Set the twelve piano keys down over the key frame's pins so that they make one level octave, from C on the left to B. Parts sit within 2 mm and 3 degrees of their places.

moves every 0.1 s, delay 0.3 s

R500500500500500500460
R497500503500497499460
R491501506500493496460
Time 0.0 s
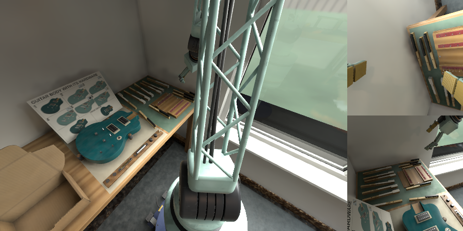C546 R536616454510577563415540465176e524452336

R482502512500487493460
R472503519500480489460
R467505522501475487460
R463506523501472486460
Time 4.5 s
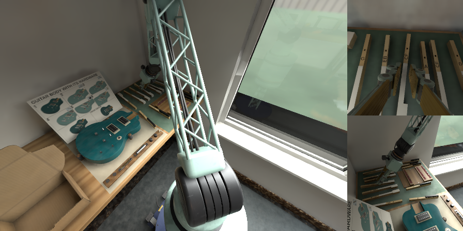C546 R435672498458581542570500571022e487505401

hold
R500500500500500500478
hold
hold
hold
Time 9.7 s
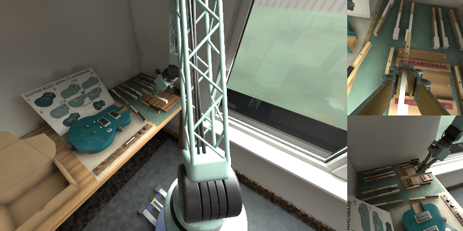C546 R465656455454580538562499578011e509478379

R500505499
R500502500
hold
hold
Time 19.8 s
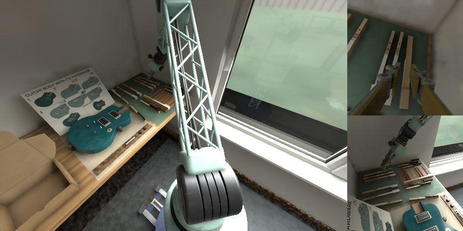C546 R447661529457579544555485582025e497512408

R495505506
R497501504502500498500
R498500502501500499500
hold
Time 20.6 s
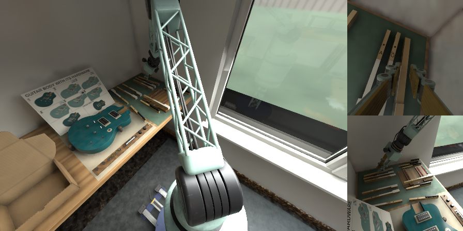C546 R440667535465579551553471580025e489517410

hold
hold
hold
R500505500
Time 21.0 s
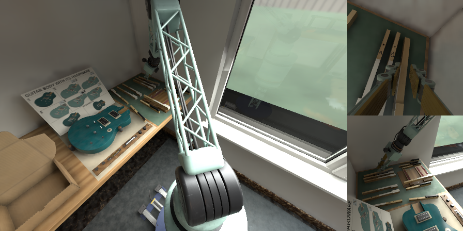C546 R441667535465578552553471580025e489517410

R500510500
R500512500501500500500
R500509500
R500507500
R500506500
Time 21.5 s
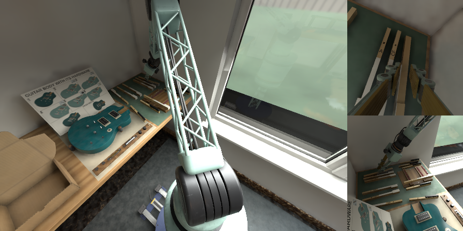C546 R441669535465578552553471580025e489518411

R500505500
R500504500
R500504500
R500504500
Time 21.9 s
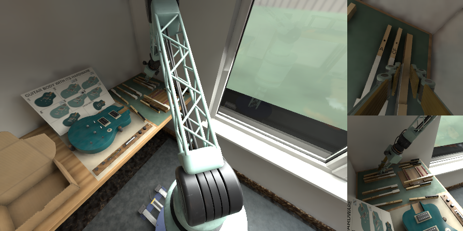C546 R441672535465578552553470580025e488521412

hold
hold
hold
hold
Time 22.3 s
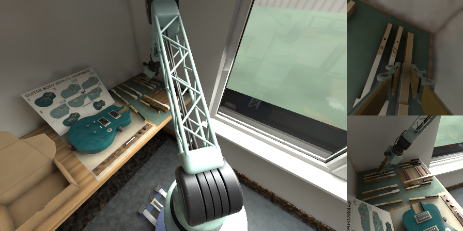C546 R441674535465578552553470580025e488522413

R501501501
R502501503
R502501504
R502501503
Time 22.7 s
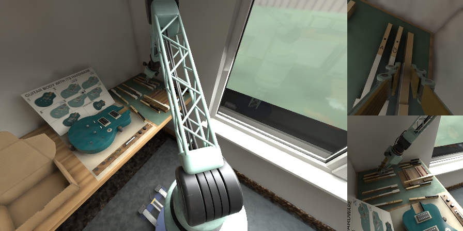C546 R441674535465578552553470580025e488522413

R501501502
R501501502
hold
hold
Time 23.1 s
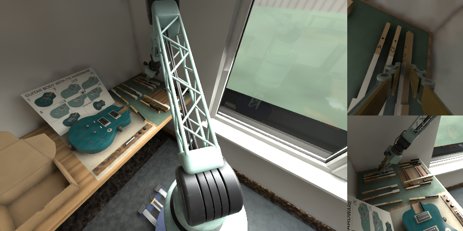C546 R442674536465578552553470580025e489522413

hold
hold
R501500502
hold
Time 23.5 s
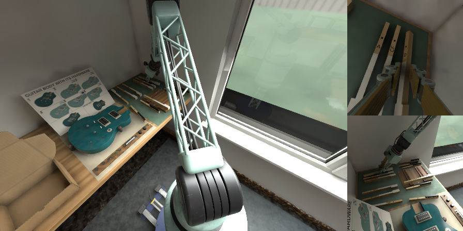C546 R442674537465578552553470580025e489523413

R501501502
hold
hold
hold
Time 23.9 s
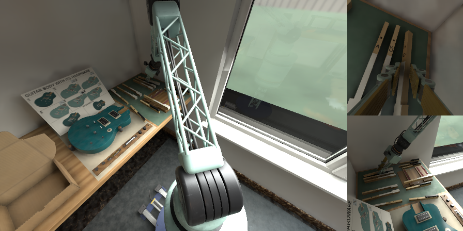C546 R442674537465578552553470580025e489523413

hold
R501499501
R501498501
hold
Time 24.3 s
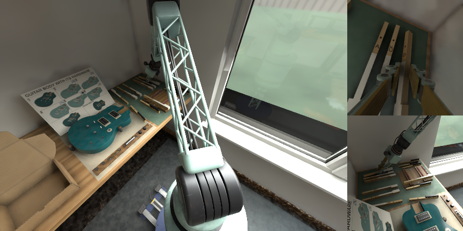C546 R442674538465578552553470580025e489523414

hold
hold
R501499501
R501498502
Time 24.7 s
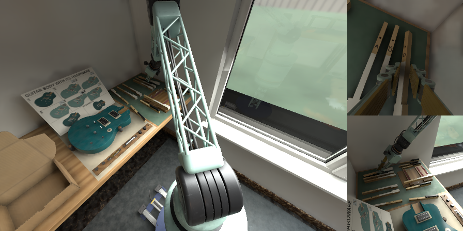C546 R443674538465578552553470580025e490523414

hold
hold
hold
R501499501
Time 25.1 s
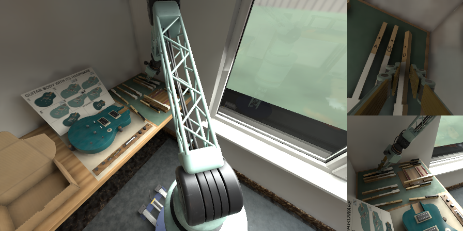C546 R443673538465578552553470580025e490523414

R502498502
R502498503
R502498503
R502499503
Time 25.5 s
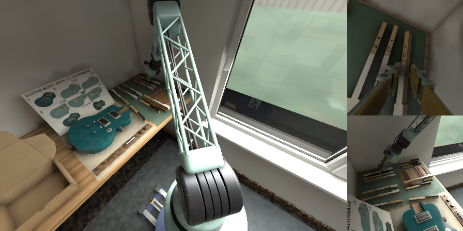C546 R443673539465578552553470580025e490523414

R502498503
R501499503
R501499502
R502500502
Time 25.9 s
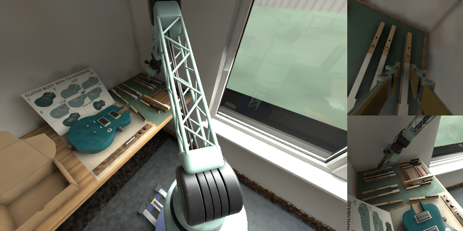C546 R444672540465578552553470580025e491523414

R502499503
hold
hold
R500496500
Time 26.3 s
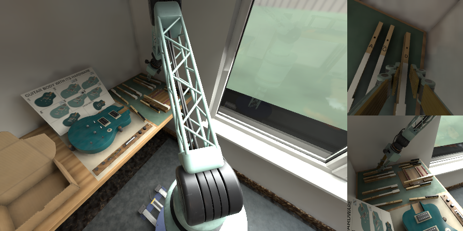C546 R444672541465578552553470580025e491523414

R500491500
R500486500
R500484500
R500487500
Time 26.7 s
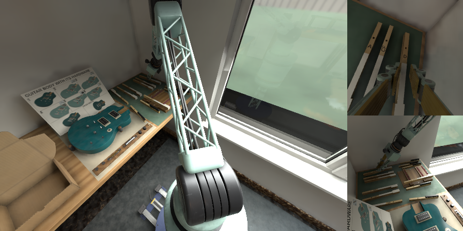C546 R445671541465578552553470580025e491523414

R500491500
R500497500
hold
hold
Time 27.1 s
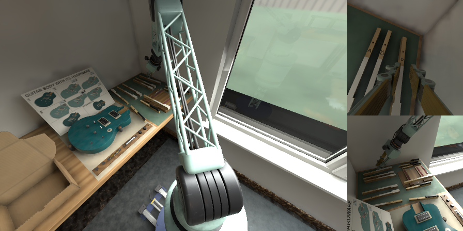C546 R445665541465578552553470579025e492519412

hold
R500501500498500502500
R501502500495500504500
R502503501492500508500
R502503501490499510500
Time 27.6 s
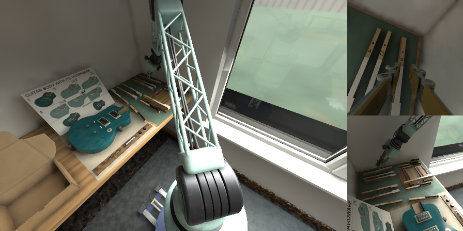C546 R445664541465578552553470580025e492519412

R503503501489499510500
R503503501490499510500
R501502500493499508500
R501501501496499505500
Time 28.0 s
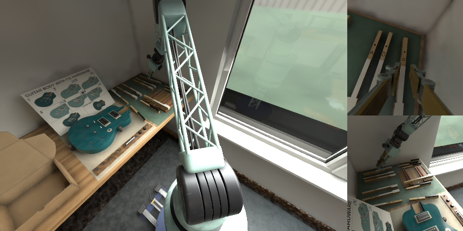C546 R445666541458579544555484582025e496523415

R500500500
R500501500500500501500
R499500500
hold
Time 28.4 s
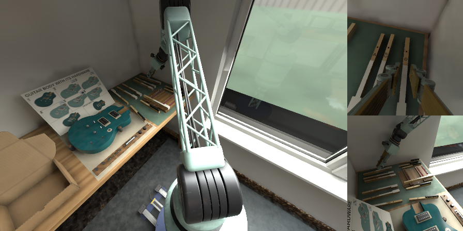C546 R446666541450579535556498583025e501528419

R500501500
R500505500501499500500
R500510501501498499500
R500513502501498499500
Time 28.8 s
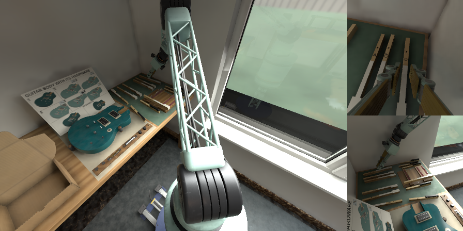C546 R446667542449579535556499583025e501529419

R500511501
R500509500
R500508500
R500505500
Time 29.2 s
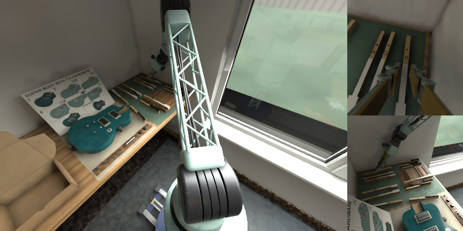C546 R446670542449579534554498584025e501531420

hold
R500500500
R500500500500500500475
hold
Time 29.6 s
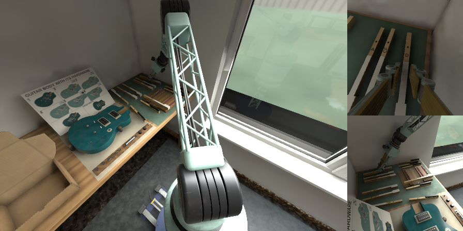C546 R446674542449579535554498584025e501533421

hold
hold
hold
hold
hold
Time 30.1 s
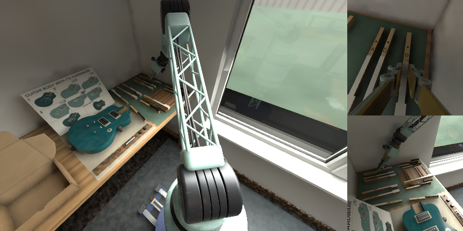C546 R446674542449579535554497584014e501533421

hold
R500491500
R500481499
R503466492
R506460483
R511465468499501500500
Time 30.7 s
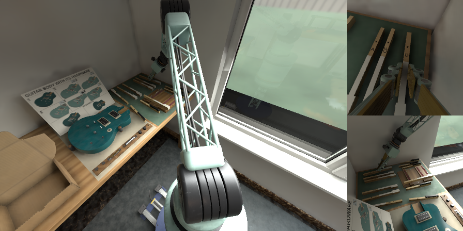C546 R446673542449579535554497584014e501532420

R514480455
R516493448499501500500
R517498446
R517501445497500500500
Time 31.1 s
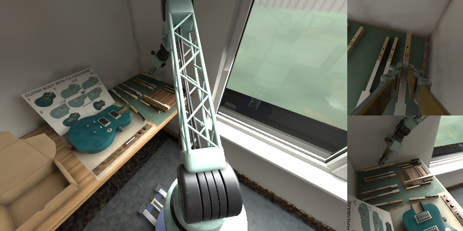C546 R449658535449578537555497583014e503517413

R517501445
R516501445496500499500
R516501445
R516501445497500500500
